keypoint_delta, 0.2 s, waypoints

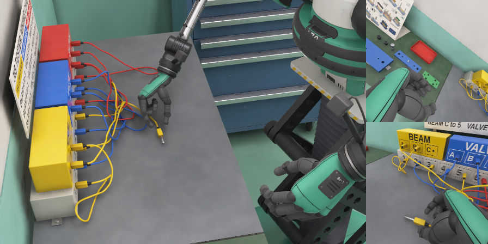R -102 900 1132, 17 85 -50, -96 2 -29, 16, tips 15 25 124, 15 68 125, 7 44 75, -10 40 66, -21 39 59. L 134 621 608, -48 57 67, 55 -40 73, 25, tips 15 -26 124, 21 -67 126, 4 -67 125, -12 -68 122, -27 -69 109. Base. Camera 939, -2 62 78, 100 3 0

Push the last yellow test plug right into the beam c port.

R500502493498505507498505507i500500500m500500500r500500500l500500500 L500500500502498503497502497m500500500r500500500l500500500 B500500500
